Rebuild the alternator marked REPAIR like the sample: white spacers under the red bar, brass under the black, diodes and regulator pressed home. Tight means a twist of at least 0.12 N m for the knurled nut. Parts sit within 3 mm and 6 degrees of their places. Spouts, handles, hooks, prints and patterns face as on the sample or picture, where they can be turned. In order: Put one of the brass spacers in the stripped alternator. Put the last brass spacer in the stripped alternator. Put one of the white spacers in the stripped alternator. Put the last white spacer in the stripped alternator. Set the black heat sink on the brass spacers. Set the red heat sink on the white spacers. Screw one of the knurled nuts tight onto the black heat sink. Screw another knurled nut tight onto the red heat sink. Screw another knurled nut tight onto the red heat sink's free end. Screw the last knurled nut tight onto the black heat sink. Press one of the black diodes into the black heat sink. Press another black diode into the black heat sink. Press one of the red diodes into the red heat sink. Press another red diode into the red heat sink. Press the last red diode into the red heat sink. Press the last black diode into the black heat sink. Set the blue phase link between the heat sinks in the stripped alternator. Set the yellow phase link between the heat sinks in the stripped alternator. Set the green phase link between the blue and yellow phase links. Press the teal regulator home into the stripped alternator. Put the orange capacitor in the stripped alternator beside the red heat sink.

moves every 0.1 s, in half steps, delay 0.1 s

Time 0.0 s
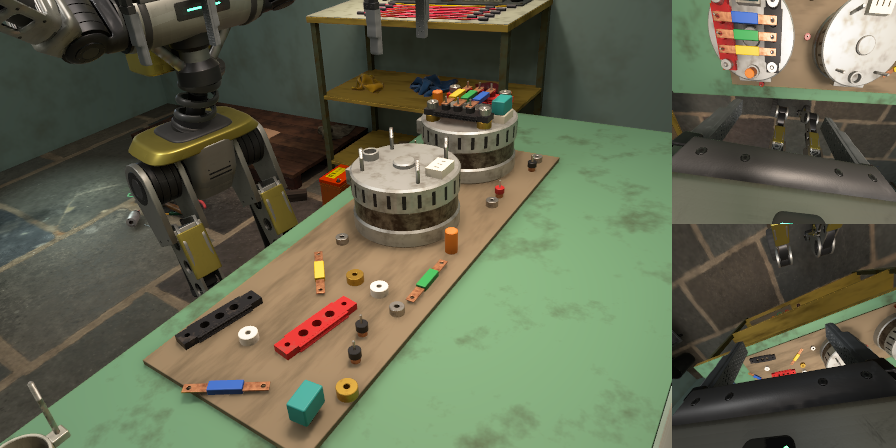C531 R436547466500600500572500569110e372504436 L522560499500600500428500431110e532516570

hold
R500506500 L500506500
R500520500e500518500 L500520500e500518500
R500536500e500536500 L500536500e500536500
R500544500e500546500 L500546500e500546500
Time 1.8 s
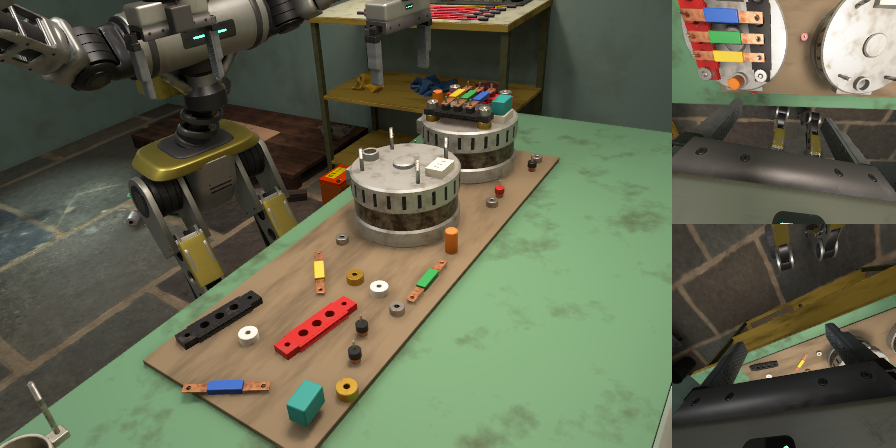C531 R433559461500600500577500564110e366516436 L521573487500600500423500437110e537528557

L500500497 B532498436
R498500499 B534498431
L498500499 B533498430
B531498434
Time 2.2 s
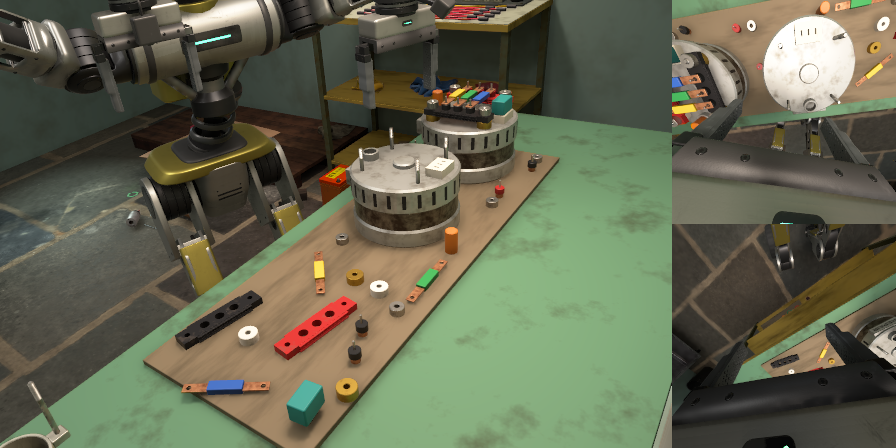C531 R425559449500600500587500549110e353516436 L517573459500600500413500451110e545528520

B528498441
B523499452
L502500501 B517500466
B509500482
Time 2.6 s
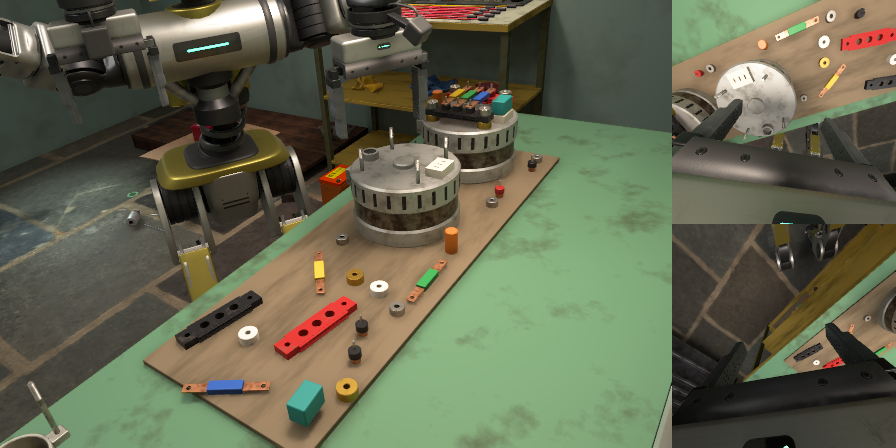C531 R415559438500600501594500533110e344516438 L507573432500600500406500467110e546528492

B502500498
R502500501 L502498504 B499500513
B499500527
B500500540
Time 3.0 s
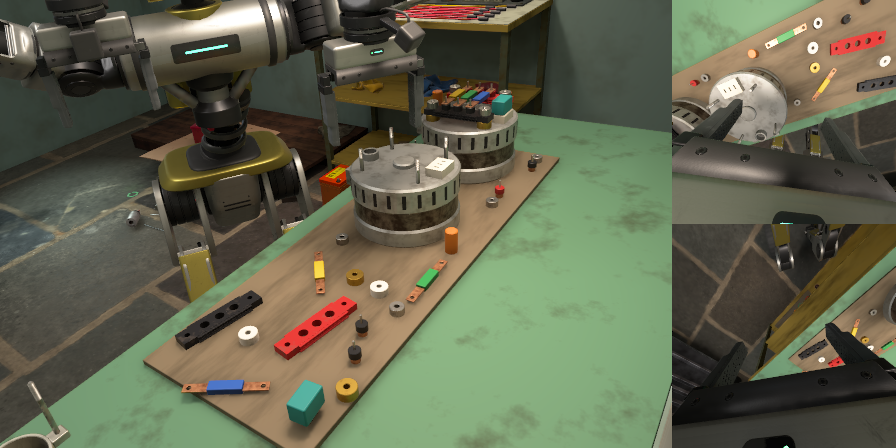C531 R418559438500600500593500536110e347516435 L510572435500600500407500464110e547528496

L503502500 B500500551
R502500501 B500500560
B500500568
B501500573
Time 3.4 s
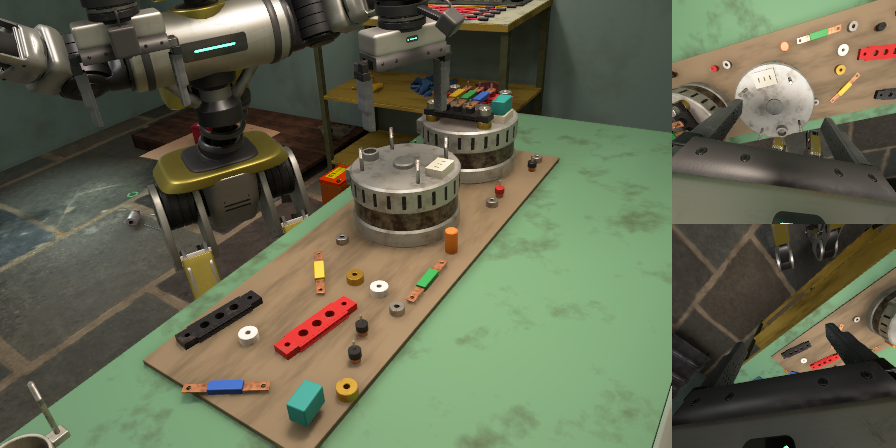C531 R431559437500600500587500549110e364516422 L522573448500600500413500451110e550529517

B501500575
L499500502 B500500573
R500500500 B500500570
B500500564
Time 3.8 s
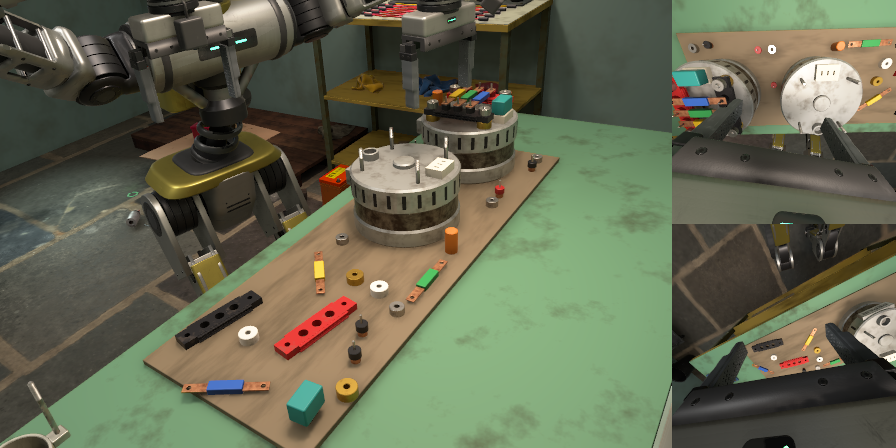C531 R452559440500600500572500569110e387516410 L538573474500600500428500431110e548529544

L501500498 B500500556
B500500545
B500500533
L498500499 B500500520
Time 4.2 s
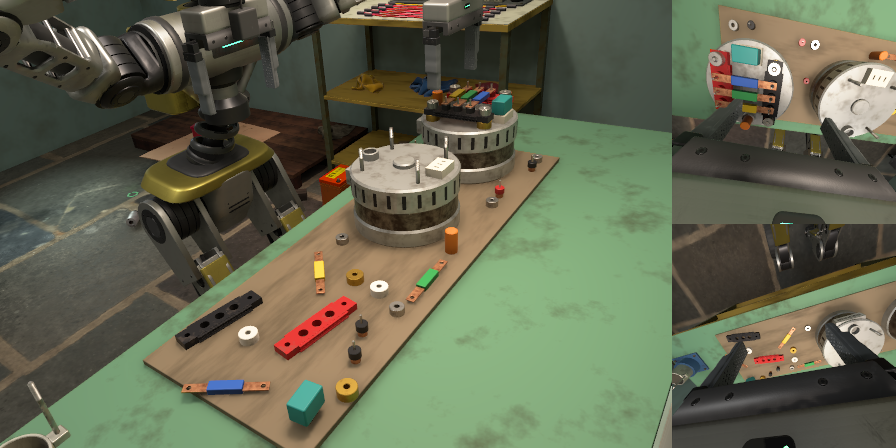C531 R463559444500600500562500579110e404516405 L544573489500600500438500421110e544529561

R498500499
L498500496
L500500497
hold
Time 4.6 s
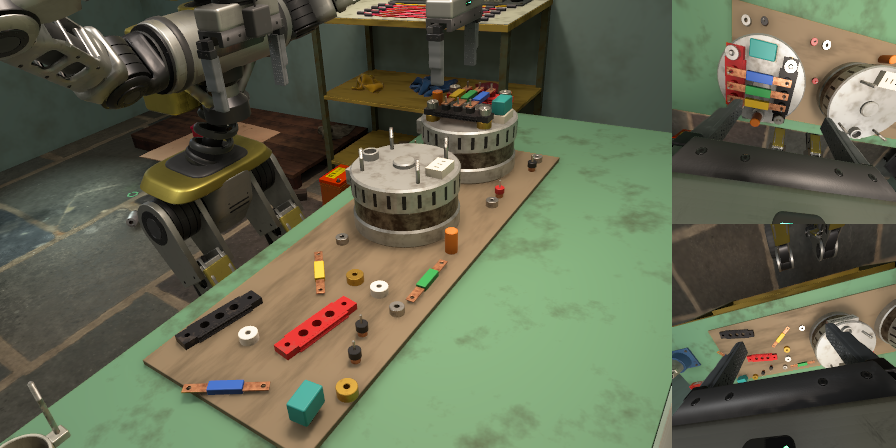C531 R464559445500600500561500580110e405516405 L544573490500600500439500421110e543529562

hold
hold
hold
R503492497
R508490491500500500491
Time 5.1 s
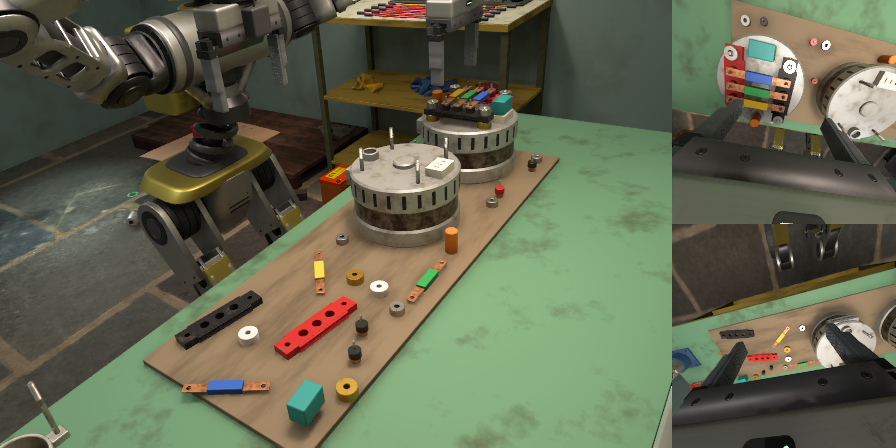C531 R464559445500600500561500580110e405516405 L544573490500600500439500421110e543529562

R518512481
R530542470500500500485
R539566459
R544582453500500500487e520532485
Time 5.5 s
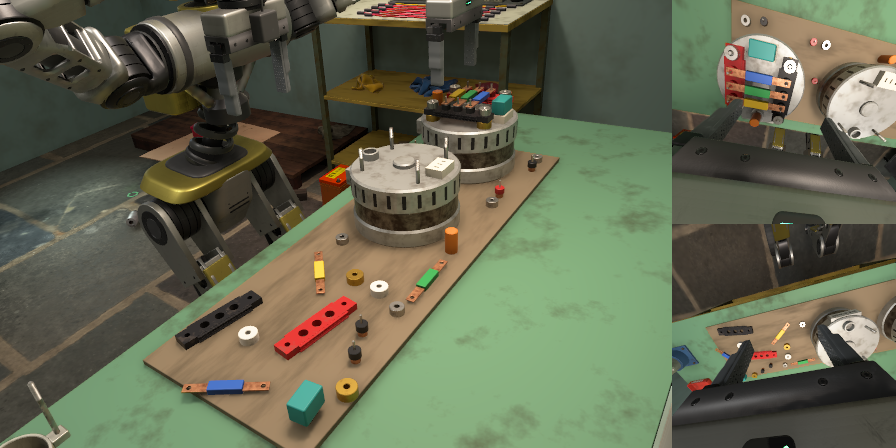C531 R469564440500600500561500580089e408520403 L544573490500600500439500421110e543529562

R546588450
R548586451498498499488
R548586451
R546586450498498499487
